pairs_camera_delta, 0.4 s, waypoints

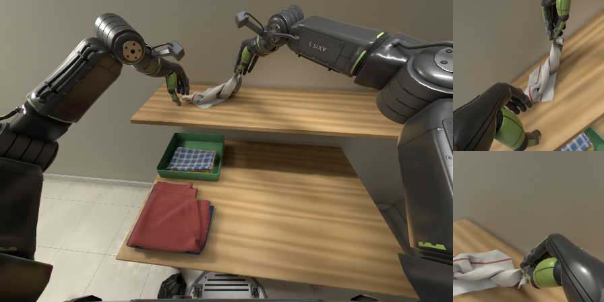R 43 -299 561, -37 47 80, -10 -88 47, 0, tips 16 47 122, 22 53 126, 4 48 124, -13 47 122, -28 49 109. L -150 -183 508, 9 59 80, -22 80 -56, 43, tips 15 -18 124, 21 -76 125, 4 -76 125, -12 -77 121, -28 -79 110. Base. Head 0 46. Camera 678, 0 -69 -72

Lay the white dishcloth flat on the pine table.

R: position x=+1 y=+0 z=+0 thumb thumb_x=+3 thumb_y=+21 thumb_z=-11 index index_x=-2 index_y=-17 index_z=-7 middle middle_x=+1 middle_y=-5 middle_z=-3 ring ring_x=+0 ring_y=+1 ring_z=+0 little little_x=+0 little_y=+1 little_z=+0 | L: position x=+42 y=-15 z=+34 rotation rx=-9.4 ry=-2.7 rz=+4.0 grip=+1 thumb thumb_x=+0 thumb_y=+0 thumb_z=+0 middle middle_x=+0 middle_y=+0 middle_z=+0 ring ring_x=+0 ring_y=+0 ring_z=+0 little little_x=+0 little_y=+0 little_z=+0 | base forward=+0 left=+0 turn_left=+0.0
